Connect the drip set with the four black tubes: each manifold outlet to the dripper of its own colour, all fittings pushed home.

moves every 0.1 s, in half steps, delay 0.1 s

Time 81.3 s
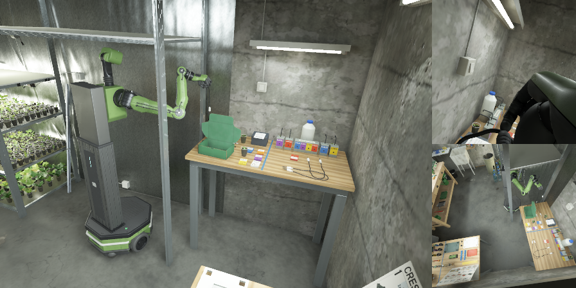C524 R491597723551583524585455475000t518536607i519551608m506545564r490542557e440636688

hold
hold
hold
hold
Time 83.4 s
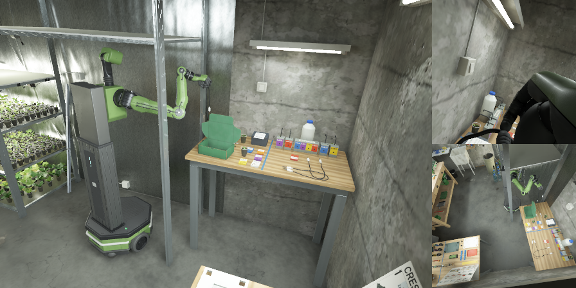C524 R491597723551583524585455475000t518536607i519551608m506545564r490542557e440636688

R461510523480482488500
R447516529476478485500
R447516527474478483500
R447518525474478483500
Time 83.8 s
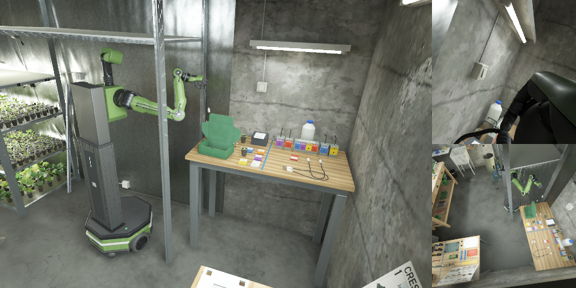C524 R483599727555581520583445491000t518536607i519551608m506545564r490542557e439639689

R444518523476478483500
R442518521476478483500
R442518517476478483500
R440520516476478483500
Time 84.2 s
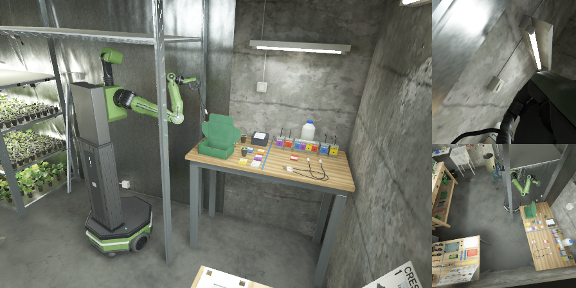C524 R472602732563577515575436515000t518536607i519551608m506545564r490542557e437646689

R439524514476478483500
R441536515474478485500
R446550519474478489500
R455570526474480501500
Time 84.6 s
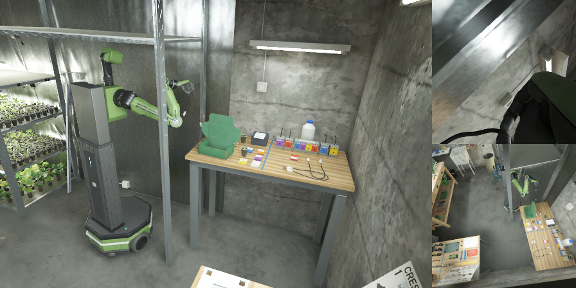C524 R460609734569571511563432538000t518536607i519551608m506545564r490542557e434653690

R468586530475482511500
R474596534476484517500
R474598532478486519500
R471598526478486521500
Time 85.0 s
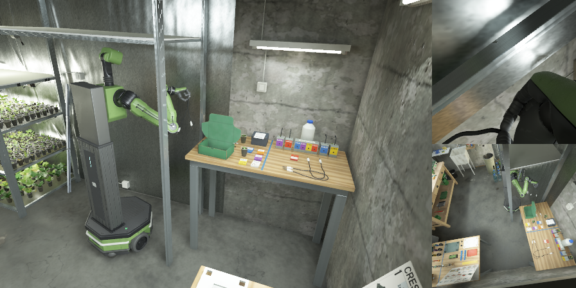C524 R454627740563577507561445557000t518536607i519551608m506545564r490542557e426664691

R467596522478486521500
R462596519478486521500
R460596515480486521500
R457594510480486521500
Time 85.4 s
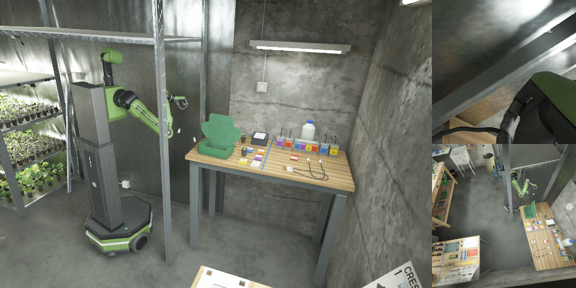C524 R446647744551586500562464570000t518536607i519551608m506545564r490542557e415676692

R452592506480486521500
R448590503482486520500
R446590501482486520500
R443588497482486520500
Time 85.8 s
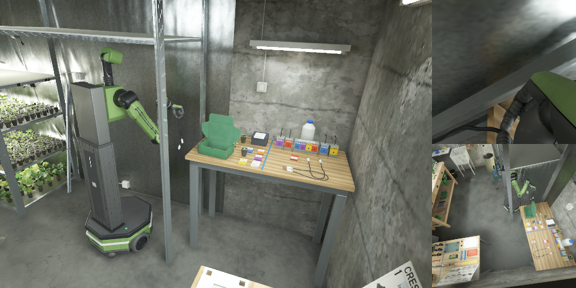C524 R436667745538592492558482579000t518536607i519551608m506545564r490542557e403686690

R441586493483486522500
R436582490483486522500
R432580488483486522500
R430576485485486522500
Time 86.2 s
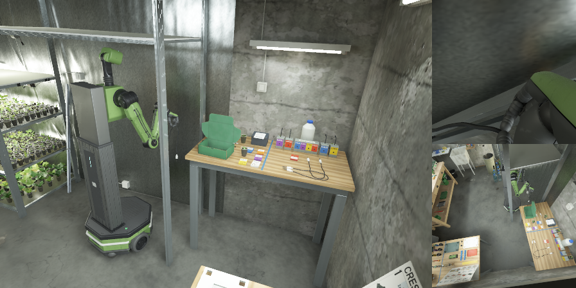C524 R423684743525595484551501586000t518536607i519551608m506545564r490542557e388693687

R427574483485486522500
R427570479485488524500
R425568477485488524500
R424560475487488522500
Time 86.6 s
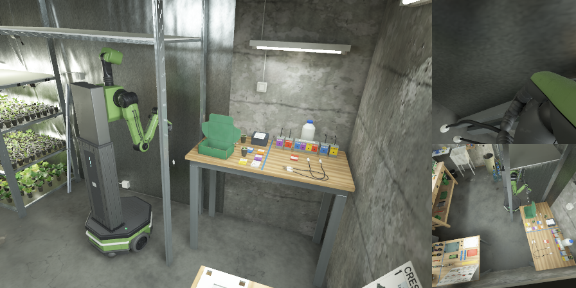C524 R408700738511596475541518589000t518536607i519551608m506545564r490542557e372698683

R426554475489488522500
R437542478490492519500
R449532482494494515500
R470518490497496508500
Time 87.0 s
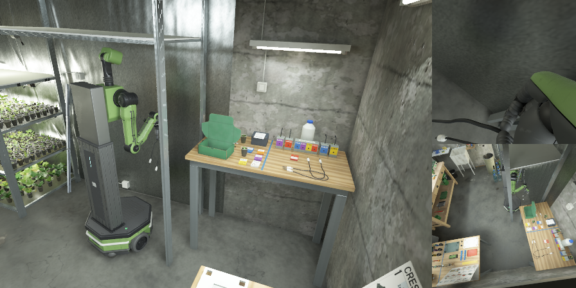C524 R393710733500595468531530590000t518536607i519551608m506545564r490542557e357699678

R490506497499498504500
hold
R500500502
hold
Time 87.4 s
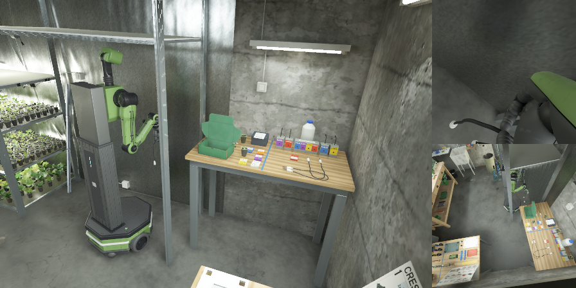C524 R391712732498594467529532590000t518536607i519551608m506545564r490542557e353699677

hold
hold
hold
hold
